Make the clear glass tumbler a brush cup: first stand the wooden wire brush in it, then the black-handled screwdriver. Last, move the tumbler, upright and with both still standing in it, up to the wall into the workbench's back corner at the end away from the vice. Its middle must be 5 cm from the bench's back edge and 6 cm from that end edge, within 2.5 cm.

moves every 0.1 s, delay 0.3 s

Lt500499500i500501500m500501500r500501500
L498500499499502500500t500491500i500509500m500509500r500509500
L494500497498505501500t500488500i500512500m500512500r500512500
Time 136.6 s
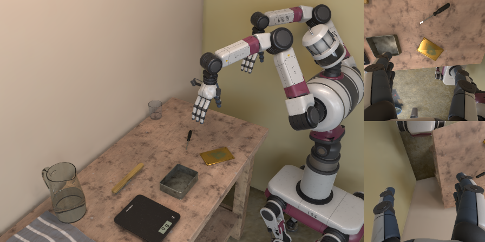C536 R596714673500600500433500426126t500425645i523574647m500574647r477574647e673658693 L531723576500600500567500574126t500576645i523426647m500426647r477426647e604654607

L487500493497509503500t500489500i500511500m500511500r500511500
L478500489495513504500t500492500i500511500m500511500r500511500
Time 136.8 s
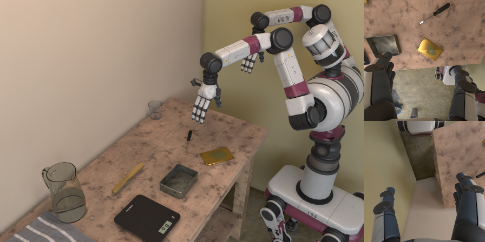C536 R596714673500600500433500426126t500425645i523574647m500574647r477574647e673658693 L531723576500600500567500574126t500575645i523427647m500427647r477427647e604654607

L470502485494515504500t500493500i500511500m500511500r500511500
L463504482493516504500t500494500i500511500m500511500r500511500
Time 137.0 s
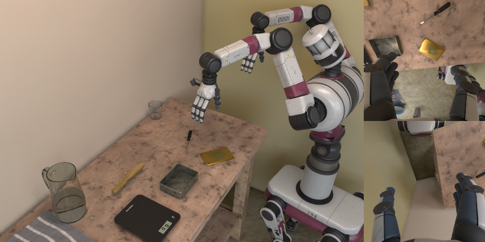C536 R596714673500600500433500426126t500425645i523574647m500574647r477574647e673658693 L529723575498600498572503569109t500565645i523438647m500438647r477438647e603654606

L460508479494516505500t500494500i500511500m500511500r500511500
L460512479494516505500t500493499i500511500m500511500r500511500
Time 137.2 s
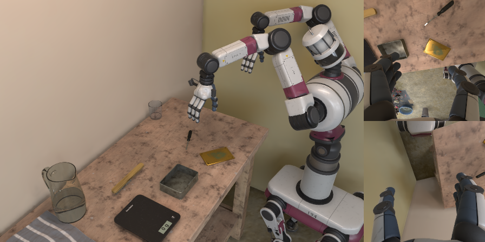C536 R596714673500600500433500426126t500425645i523574647m500574647r477574647e673658693 L524723573496600495577507563102t500562646i523442647m500442647r477442647e601654605

L460516479494516505500t500492499i500511500m500511500r500511500e472511487
L459520479493517505500t500491500i500510500m500510500r500510500
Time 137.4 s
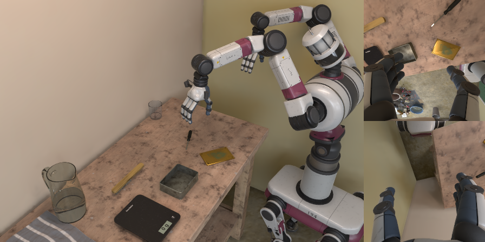C536 R596714673500600500433500426126t500425645i523574647m500574647r477574647e673658693 L516724569493599491584511554091t500558646i523449647m500449647r477449647e596655603

L459525478493517505500t500490500i500505500m500505500r500505500
L459528478494516505500t500490500i500504500m500504500r500504500
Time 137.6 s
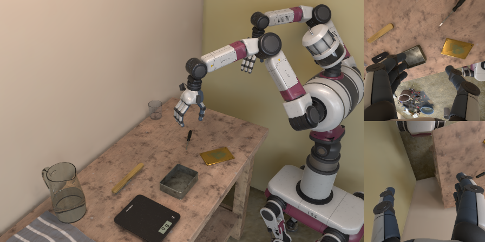C536 R596714673500600500433500426126t500425645i523574647m500574647r477574647e673658693 L508727564488599488589516543081t500555645i523456647m500456647r477456647e590656599

L459530478494516506500t500490500
L459532479494516506500t500500499
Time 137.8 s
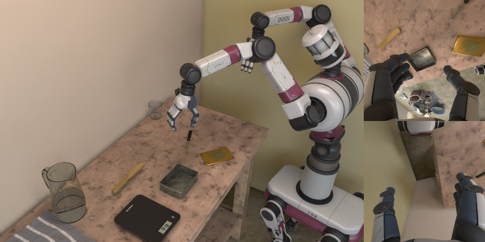C536 R596714673500600500433500426126t500425645i523574647m500574647r477574647e673658693 L499731560484597485593520531071t500550645i523462647m500462647r477462647e584659596

L459533479493516505500t500493499i500506499m500506499r500506499
L459533478493517505500t500499500i500501500m500501500r500501500
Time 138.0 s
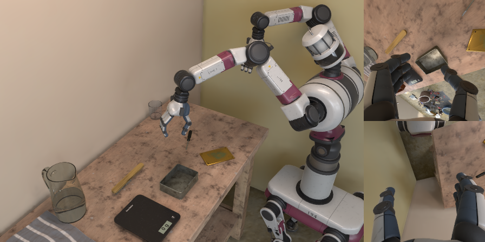C536 R596714673500600500433500426126t500425645i523574647m500574647r477574647e673658693 L491737555479596483595524520063t500544645i523463647m500463647r477463647e578662592

L459533478494517505500t500490499i500504499m500504499r500504499
L459532478494516506500t500497500i500497500m500497500r500497500
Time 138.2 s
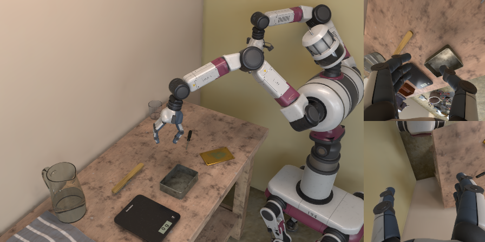C536 R596714673500600500433500426126t500425645i523574647m500574647r477574647e673658693 L482743551474595482596528508060t500542645i523464647m500464647r477464647e572666588

L459533478494516506500e474534476
L460533479494517505500
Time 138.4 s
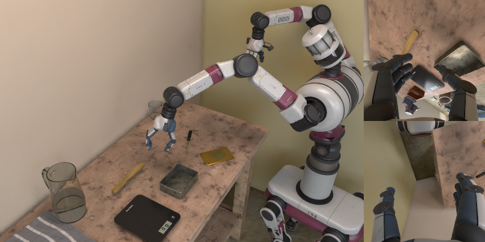C536 R596714673500600500433500426126t500425645i523574647m500574647r477574647e673658693 L474750546469593480595531495056t500540645i523467647m500467647r477467647e566671583

L463531480494517505500i500499500m500499500r500499500
L467526482494516506500t500501500
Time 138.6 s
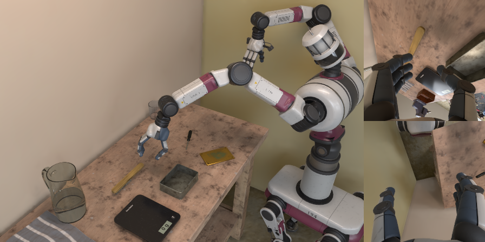C536 R596714673500600500433500426126t500425645i523574647m500574647r477574647e673658693 L465757541463591480593534483052t500536645i523466646m500466646r477466646e560677577

L475519487495514505500
L484513492496511504500
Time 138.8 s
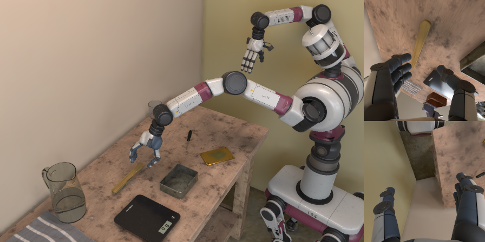C536 R596714673500600500433500426126t500425645i523574647m500574647r477574647e673658693 L457763537459589481589535470055t500537645i523464646m500464646r477464646e555685572

L492507496497507503500
L497503498
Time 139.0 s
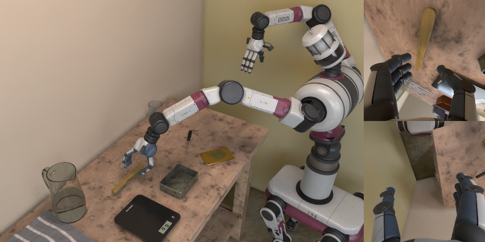C536 R596714673500600500433500426126t500425645i523574647m500574647r477574647e673658693 L451768534454587482584536459055t500537645i523464646m500464646r477464646e551692567

hold
hold
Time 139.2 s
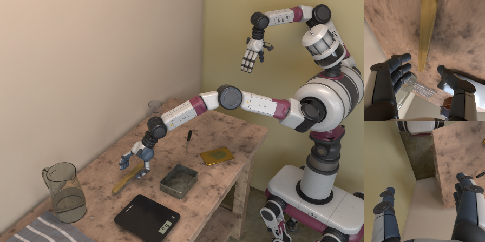C536 R596714673500600500433500426126t500425645i523574647m500574647r477574647e673658693 L448771532450585483580537452055t500537645i523464646m500464646r477464646e550696563

L499501500t500499500i500501500m500501500r500501500
L496507499t500491500i500509500m500509500r500509500
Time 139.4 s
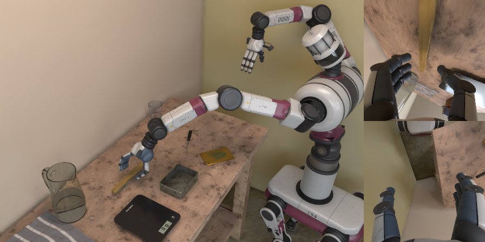C536 R596714673500600500433500426126t500425645i523574647m500574647r477574647e673658693 L447771532449585483579537451055t500537645i523464646m500464646r477464646e550697562

L492514497t500497500i500502500m500502500r500502500
L486522495t500490498i500505499m500505499r500505499
L483526495t500495500i500505500m500505500r500505500
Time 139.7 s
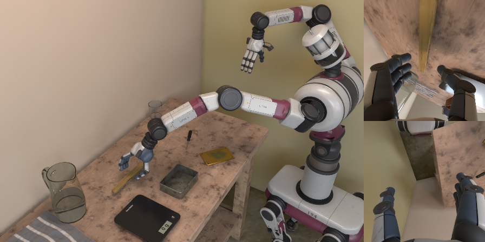C536 R596714673500600500433500426126t500425645i523574647m500574647r477574647e673658693 L447771532449585483579537451055t500537645i523464646m500464646r477464646e550697562

L487522495
L492514497t500500501i500500501m500500501r500500501
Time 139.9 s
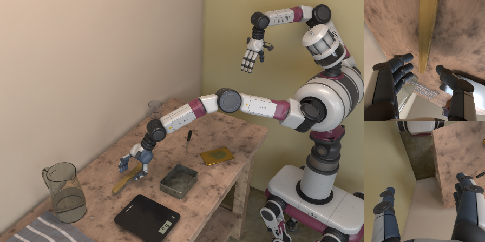C536 R596714673500600500433500426126t500425645i523574647m500574647r477574647e673658693 L446774531450585483579537451046t500533645i523469647m500469647r477469647e548701561

Lt500492498i500504499m500504499r500504499
L499502500t500499500i500502500m500502500r500502500
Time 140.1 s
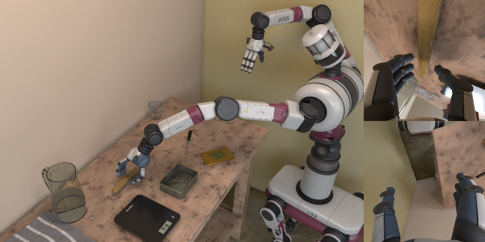C536 R596714673500600500433500426126t500425645i523574647m500574647r477574647e673658693 L442779530450585483579537451041t500529644i523471646m500471646r477471646e547710559

Lt500495499i500504499m500504499r500504499
Lt500502501i500500501m500500501r500500501
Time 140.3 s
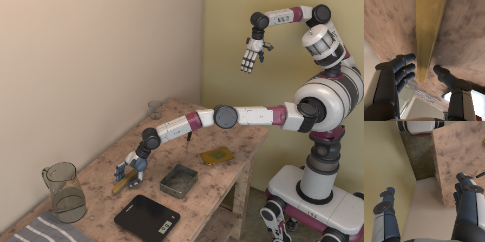C536 R596714673500600500433500426126t500425645i523574647m500574647r477574647e673658693 L440782530450585483579537451038t500529645i523473647m500473647r477473647e546717556

hold
Lt500497501i500504500m500504500r500504500
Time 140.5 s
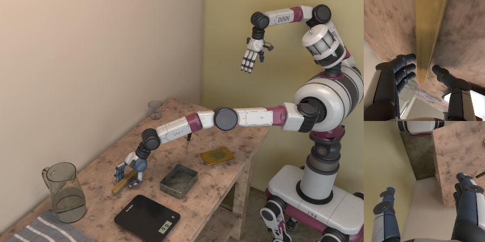C536 R596714673500600500433500426126t500425645i523574647m500574647r477574647e673658693 L440782530449585483579537451033t500525644i523474646m500474646r477474646e546718556

Li500505500m500505500r500505500
Li500506500m500506500r500506500
Lt500495500i500505500m500505500r500505500
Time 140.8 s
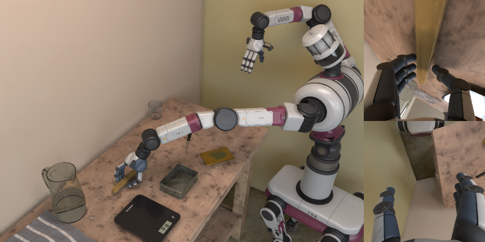C536 R596714673500600500433500426126t500425645i523574647m500574647r477574647e673658693 L440783530449585483579537451034t500526644i523475647m500475647r477475647e546718556

Lt500495500i500505500m500506500r500505500
Lt500499500i500505500m500506500r500501500
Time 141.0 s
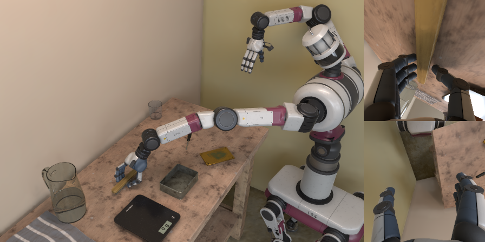C536 R596714673500600500433500426126t500425645i523574647m500574647r477574647e673658693 L440783530449585483579537451029t500524645i523478647m500477647r477478647e546718556

Lt500501500i500505500m500500499
Li500506500m500500499
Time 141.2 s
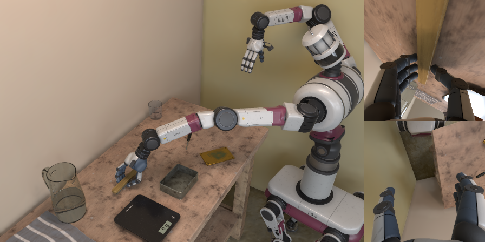C536 R596714673500600500433500426126t500425645i523574647m500574647r477574647e673658693 L440783530449585483579537451024t500522645i523481647m500480647r477481647e546718556

Lt500495498i500502499m500504498r500503499
Lt500486496i500504498m500509498r500507498
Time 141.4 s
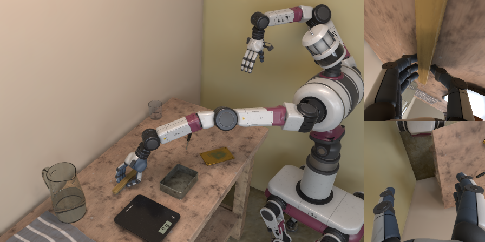C536 R596714673500600500433500426126t500425645i523574647m500574647r477574647e673658693 L440782530449585483579538451023t500523645i523484647m500481647r477481647e546718556

Lt500479492i500508496m500512497r500511497
Lt500478491i500510496m500513496r500512496
hold
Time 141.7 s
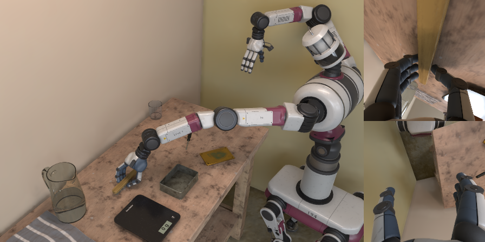C536 R596714673500600500433500426126t500425645i523574647m500574647r477574647e673658693 L440782530449585483579538451024t500523645i523486647m500481647r477481647e546718556

Li500510496m500514495
hold
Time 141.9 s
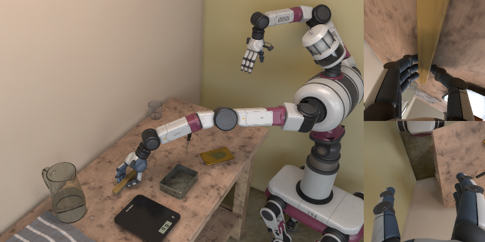C536 R596714673500600500433500426126t500425645i523574647m500574647r477574647e673658693 L440783530449585483579537451020t500520645i523486646m500482647r477482647e546718556

hold
L500495500
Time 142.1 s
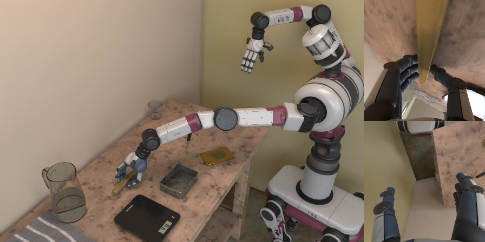C536 R596714673500600500433500426126t500425645i523574647m500574647r477574647e673658693 L440783530449585483579537451020t500520645i523486646m500482647r477482647e546718556

L500490500501501500500
L501481502500504501500
L501474506499508502500r500508497
L503468514498512504500
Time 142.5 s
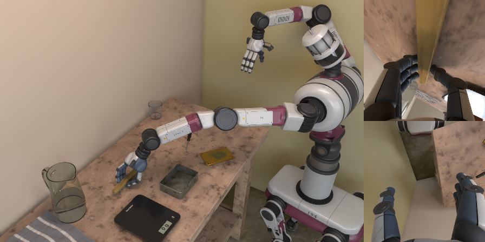C536 R596714673500600500433500426126t500425645i523574647m500574647r477574647e673658693 L440782530449585483579537451020t500520645i523486646m500482647r477483646e546718556

L505467522497515505500
L507467532497517506500
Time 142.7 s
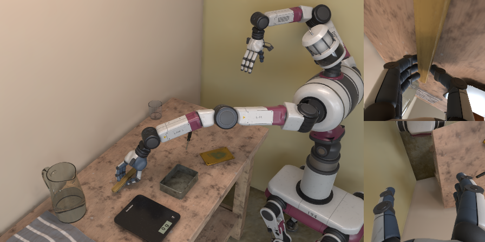C536 R596714673500600500433500426126t500425645i523574647m500574647r477574647e673658693 L440779530449584485577538449020t500520645i523486646m500482647r477485646e546714556

L507467539497518506500
L508467542497518507500
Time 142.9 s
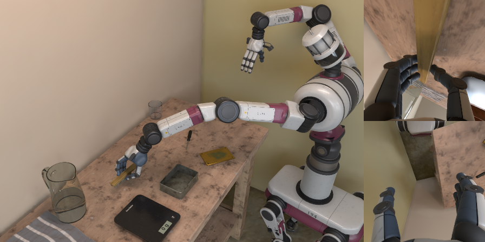C536 R596714673500600500433500426126t500425645i523574647m500574647r477574647e673658693 L440773532445583488572539443020t500520645i523486646m500482647r477485646e548705557

L508468543498517507500
L508469542499517508500
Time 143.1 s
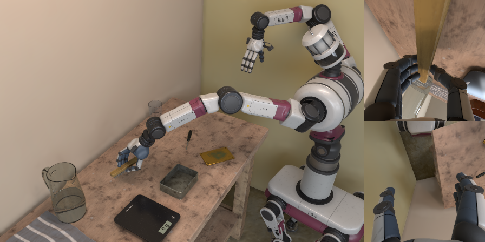C536 R596714673500600500433500426126t500425645i523574647m500574647r477574647e673658693 L442766539440580493563541434020t500520645i523486646m500482647r477485646e550694558

L507470542499517508500
L508472542499517509500
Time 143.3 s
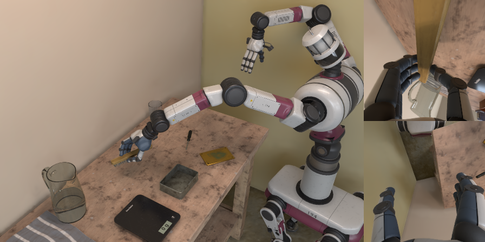C536 R596714673500600500433500426126t500425645i523574647m500574647r477574647e673658693 L443759547436577499551542425020t500520645i523486646m500482647r477485646e554686559

L508475542500517509500
L508478542501516510500
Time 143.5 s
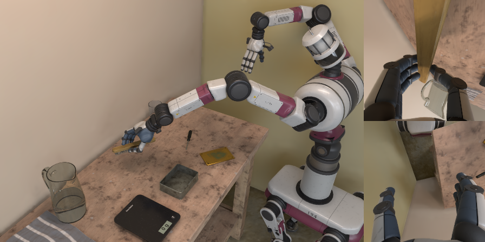C536 R596714673500600500433500426126t500425645i523574647m500574647r477574647e673658693 L445752556432573506540544419020t500520645i523486646m500482647r477485646e558679558

L507481541501515511500
L507484542502514513500
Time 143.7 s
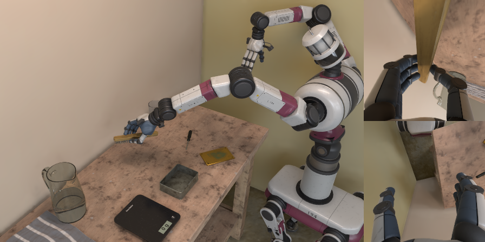C536 R596714673500600500433500426126t500425645i523574647m500574647r477574647e673658693 L446746565429569514527545415020t500520645i523486646m500482647r477485646e561674555

L507486542502513514500
L507490542503511516500
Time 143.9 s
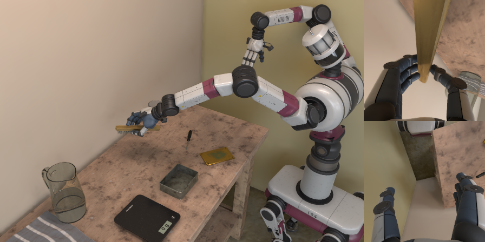C536 R596714673500600500433500426126t500425645i523574647m500574647r477574647e673658693 L448740577425562525510547412020t500520645i523486646m500482647r477485646e563672549

L508493542504507517500
L508495543504502518500e491519489
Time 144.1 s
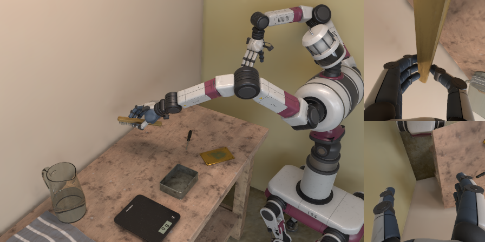C536 R596714673500600500433500426126t500425645i523574647m500574647r477574647e673658693 L449738583423557531500548412020t500520645i523486646m500482647r477485646e564672547

L508497544503498518500
L508500543502493517500
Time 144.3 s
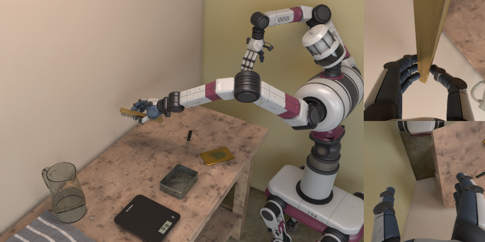C536 R596714673500600500433500426126t500425645i523574647m500574647r477574647e673658693 L450735592420547538488548413020t500520645i523486646m500482647r477485646e563674542

L508501544502490516500
L508501545501487514500e490503556
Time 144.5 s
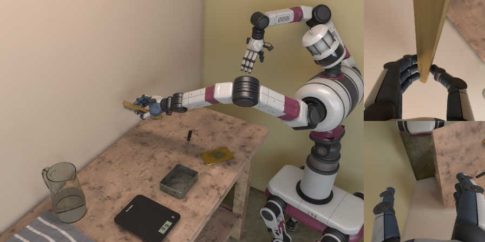C536 R596714673500600500433500426126t500425645i523574647m500574647r477574647e673658693 L452734601416536540480549415020t500520645i523486646m500482647r477485646e562678540

L508501545500486513500
L508501545499485512500
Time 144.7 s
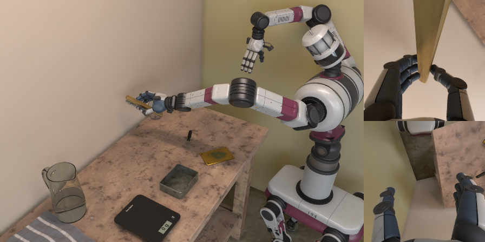C536 R596714673500600500433500426126t500425645i523574647m500574647r477574647e673658693 L453733610410525537478547415020t500520645i523486646m500482647r477485646e559680545

L508502545498484511500
L508501546498483510500
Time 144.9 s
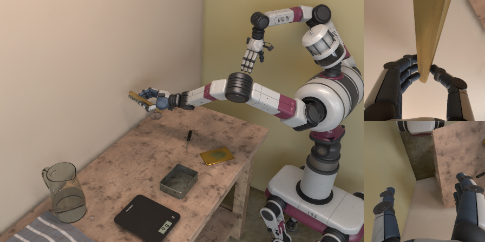C536 R596714673500600500433500426126t500425645i523574647m500574647r477574647e673658693 L455733619405515529481546413020t500520645i523486646m500482647r477485646e557680556

L508501545497483509500
L507500541497483508500
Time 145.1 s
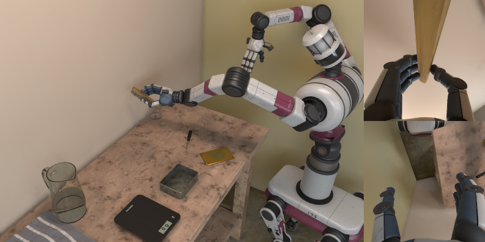C536 R596714673500600500433500426126t500425645i523574647m500574647r477574647e673657693 L457733630401505516488543411020t500520645i523486646m500482647r477485646e557683578

L506500535497483507500
L504501526497486506500
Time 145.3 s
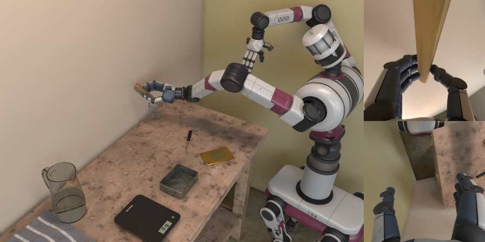C536 R596714673500600500433500426126t500425645i523574647m500574647r477574647e673657693 L458734637400500507494542409020t500520645i523486646m500482647r477485646e557685585

L503501516498490504500
L501499507499495502500
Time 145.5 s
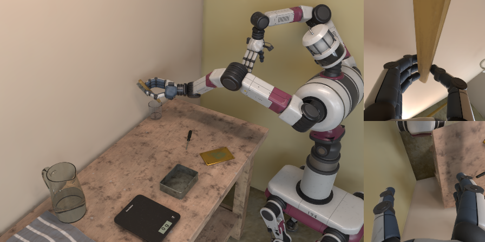C536 R596714673500600500433500426126t500425645i523574647m500574647r477574647e673657693 L459734646400494495503539408020t500520645i523486646m500482647r477485646e560692598

hold
hold
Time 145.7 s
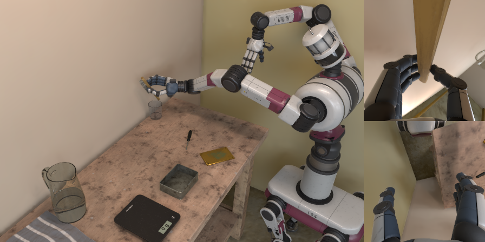C536 R596714673500600500433500426126t500425645i523574647m500574647r477574647e673657693 L460734651402490484511538408020t500520645i523486646m500482647r477485646e562700608

Lm500515494r500507498
hold
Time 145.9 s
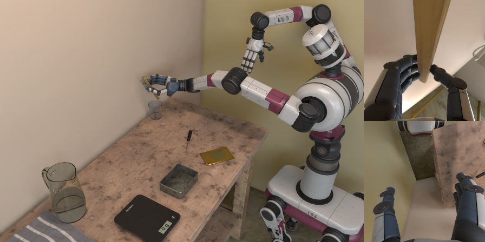C536 R596714673500600500433500426126t500425645i523574647m500574647r477574647e673657693 L461734653403488479515537408020t500520645i523486646m500482647r477485646e563704611

L500500500
L500500500500500501500
L500500500499499502500
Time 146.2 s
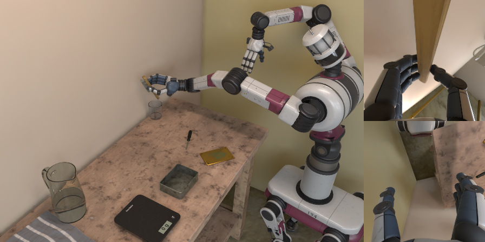C536 R596714673500600500433500426126t500425645i523574647m500574647r477574647e673657693 L461734653403488480515537408020t500520645i523486646m500482647r477484646e563704611

L500502501499498504500
L500510502499498505500
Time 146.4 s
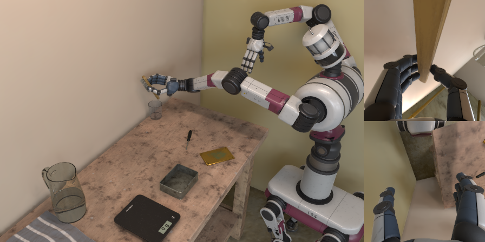C536 R596714673500600500433500426126t500425645i523574647m500574647r477574647e673657693 L461734653403488480515537408020t500520645i523486646m500482647r477484646e563704611

L500519502499498505500
L500527501499499503500
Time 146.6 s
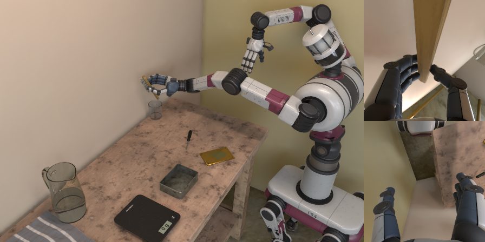C536 R596714673500600500433500426126t500425645i523574647m500574647r477574647e673657693 L461734653403486479515537408020t500520645i523486646m500482647r477484646e563705611

L500532500
L501533500
